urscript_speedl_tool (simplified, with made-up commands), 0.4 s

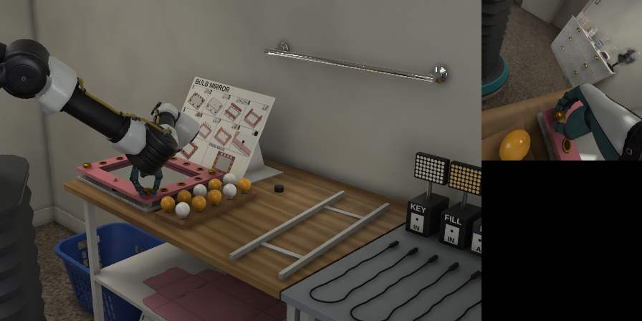R -275 716 1763, -5 99 10, -99 -6 12, 19, tips 14 28 125, 24 60 125, 6 62 125, -11 43 56, -22 42 51. Base. Camera 779, 0 34 94, 100 1 0

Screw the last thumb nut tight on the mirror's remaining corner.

speedl(in_tool([0.005, -0.008, 0.005, 0.00, 0.00, 0.00]), a=5)
rq_move(245)
set_thumb([0.000, 0.000, 0.000])
set_index([0.000, 0.000, 0.000])
set_middle([0.000, 0.000, 0.000])
set_ring([0.000, 0.000, 0.000])
set_little([0.000, 0.000, 0.000])
set_base([0.000, 0.000, 0.000])
